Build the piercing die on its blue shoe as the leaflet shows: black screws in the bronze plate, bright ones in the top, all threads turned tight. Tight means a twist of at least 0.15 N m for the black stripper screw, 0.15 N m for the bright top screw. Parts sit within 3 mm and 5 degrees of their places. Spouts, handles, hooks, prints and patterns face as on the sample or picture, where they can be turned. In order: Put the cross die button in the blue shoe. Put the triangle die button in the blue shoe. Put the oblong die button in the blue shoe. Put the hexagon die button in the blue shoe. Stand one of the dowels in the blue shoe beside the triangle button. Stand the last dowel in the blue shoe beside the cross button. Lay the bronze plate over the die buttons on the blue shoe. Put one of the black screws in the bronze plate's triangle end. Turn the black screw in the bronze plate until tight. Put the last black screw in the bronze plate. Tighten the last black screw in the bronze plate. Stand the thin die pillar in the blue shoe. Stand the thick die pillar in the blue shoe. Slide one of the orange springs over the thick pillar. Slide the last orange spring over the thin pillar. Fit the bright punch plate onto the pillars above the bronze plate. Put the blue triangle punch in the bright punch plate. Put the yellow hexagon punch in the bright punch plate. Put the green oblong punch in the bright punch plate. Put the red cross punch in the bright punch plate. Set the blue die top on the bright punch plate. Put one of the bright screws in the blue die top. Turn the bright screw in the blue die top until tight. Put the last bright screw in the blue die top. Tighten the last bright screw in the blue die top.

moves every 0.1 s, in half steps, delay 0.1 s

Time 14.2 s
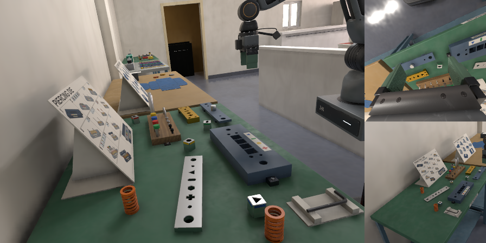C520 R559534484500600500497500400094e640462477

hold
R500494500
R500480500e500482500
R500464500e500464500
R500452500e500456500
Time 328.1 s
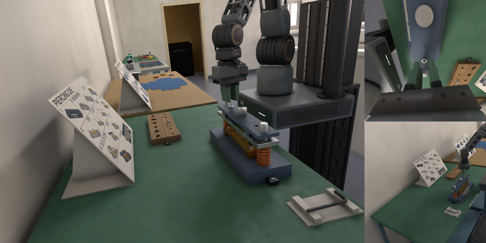C520 R530551436500600500408500461017e576445479

R427488557500476500500
R416506566501456499500
R417516564501440501500
R423522561501432501500
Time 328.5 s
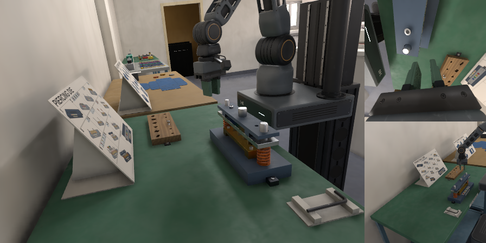C520 R515549447501600500420500440023e573446480

R427524560501430501500
R426528559500430500500
R424530557500430500500
R427534557501430501500
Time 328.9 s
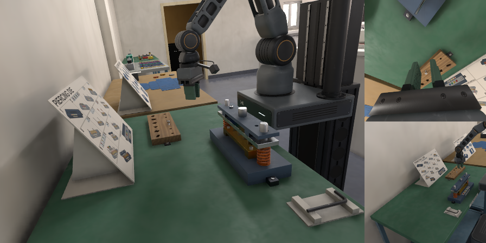C520 R499554460501600500460500408023e561449480

R427538557501430501500
R426548559501436501500
R426558559501444501500
R437568550500462500500
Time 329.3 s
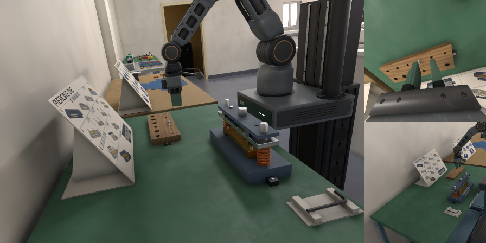C520 R483563473501600500507500400023e547455482

R454570536500482500500
R476556518
R491538506501498501500
R497518500
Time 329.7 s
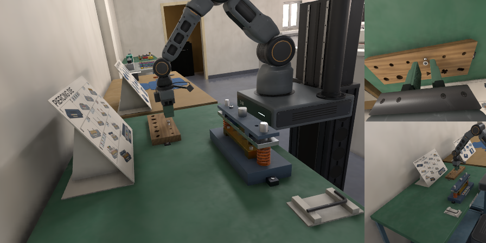C520 R475576479501600500520500402023e533464484

R500506500
hold
hold
R501510499499500501500
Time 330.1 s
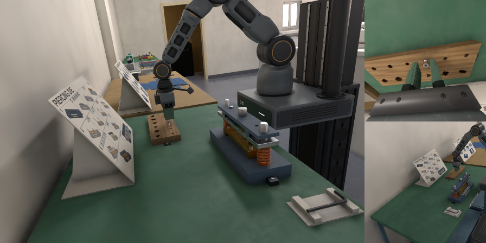C520 R475577479501600501521501402023e532466484

R501520499
R500524500
R500518500
R500510500
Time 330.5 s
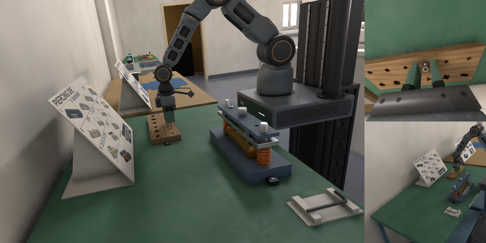C520 R475582479500600500521500402023e530468484

hold
hold
R500500500500500500477
hold
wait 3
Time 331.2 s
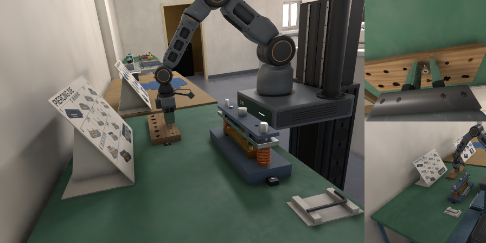C520 R475582479500600500521500402020e530468484

hold
hold
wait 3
R500482500
R501464499
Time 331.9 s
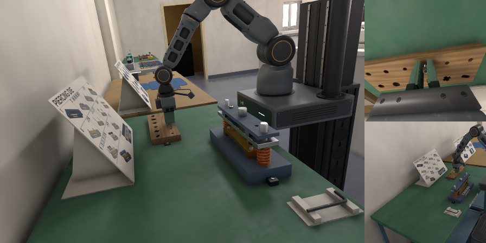C520 R475582479500600500521500402012e530468484

R507446493
R514434480500498500500
R532430455500484500500
R550434431500468500500
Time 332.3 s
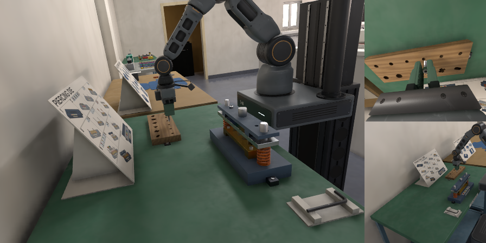C520 R477571477500600500521500402012e536462483

R553448428500452500500
R546464438500438500500
R537476449501432499500
R532480455500432500500
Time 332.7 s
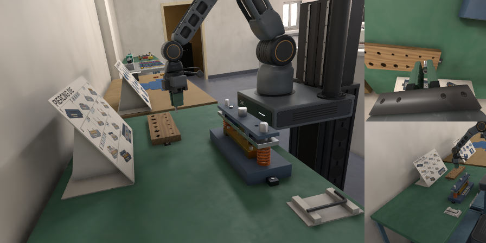C520 R487560463499600500552501415012e549454479

R530484459500432500500
R529486461500432500500
R529486461500432500500
R529486461500432497500
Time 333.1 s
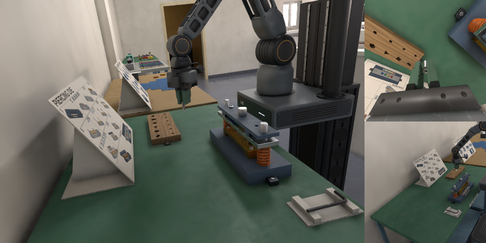C520 R494556454499600500588501452012e555452477

R529486461501430499500
R529486461500430500500
R529488461500432500500
R529488461500432500500
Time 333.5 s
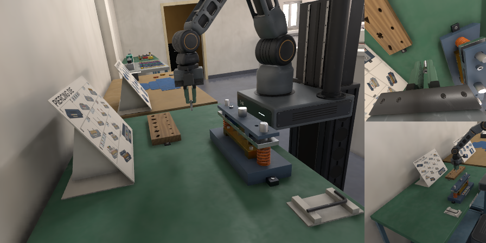C520 R500553445499600501600501502012e559450475

R529488461500432500500
R529488461499432499500
R529488461499430499500
R529490461500430500500
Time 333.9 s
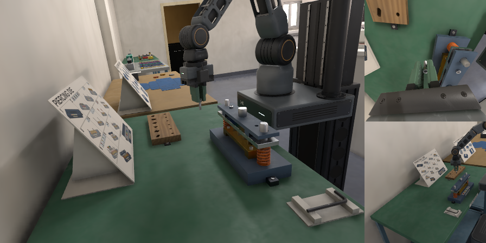C520 R507551437499600500586500551012e563449473

R529490461500432500500
R529490461500432500500
R529490461500432500500
R530492459500430500500
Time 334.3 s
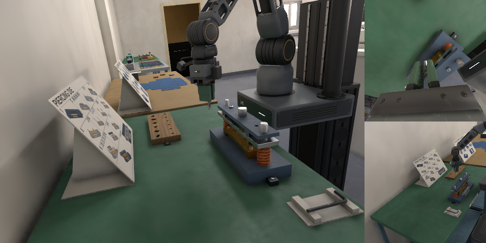C520 R513548428499600500549500587012e566449472

R529492461500432500500
R529492461500432500500
R530492459500432500500
R532492458500432500500
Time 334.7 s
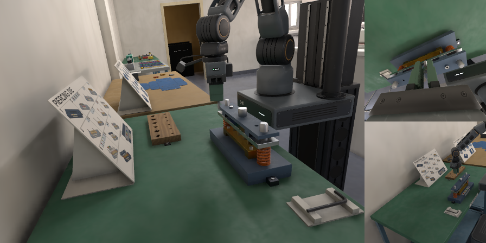C520 R520546418499600500493500600012e568449469

R533492454500432500500
R540492447501432499500
R552494433501438499500
R557500421499448499500
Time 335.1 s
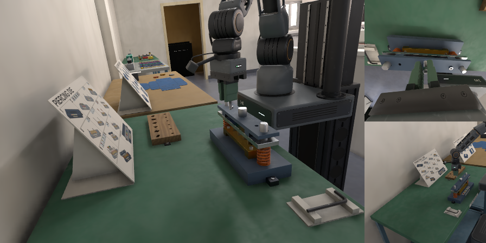C520 R527545409499600501450499587012e569449466

R553510426499468499500
R544522440499486499500
R527528465
R510528487
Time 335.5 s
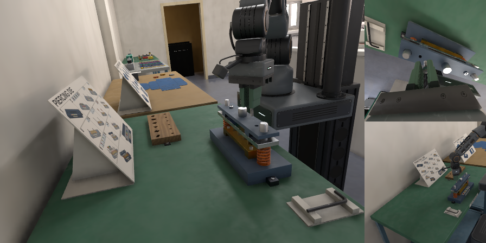C520 R538547394499600501429499570012e571452458

R501518499
hold
hold
hold
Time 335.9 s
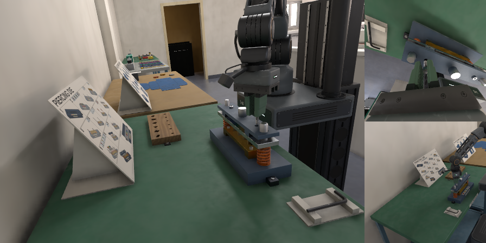C520 R540551392500600500429500570012e570453455

hold
R497500500501502501500
R496502501
R497506500
R499510501
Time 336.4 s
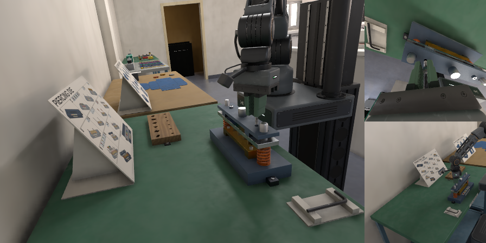C520 R539551392499600501430499571012e570454455

R500512500
R500512500
R500510500
R499510501
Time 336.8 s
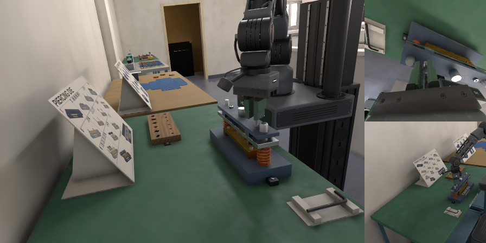C520 R539554392499600501429499571012e569454453

R499510501
R500512500
R500512500
R500510500
